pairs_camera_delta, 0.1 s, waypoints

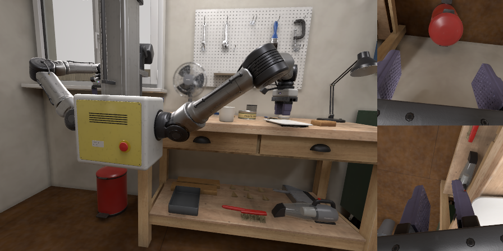R 430 -60 773, -4 99 15, -27 -15 95, 32. L -602 -211 1166, -4 99 15, -98 -7 18, 94. Base. Camera 998, 4 -99 -15

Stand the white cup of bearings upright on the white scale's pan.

R: position x=-42 y=-48 z=+40 rotation rx=+0.6 ry=-6.9 rz=-0.9 | L: position x=+0 y=+0 z=+0 | base forward=-1 left=+0 turn_left=+0.0
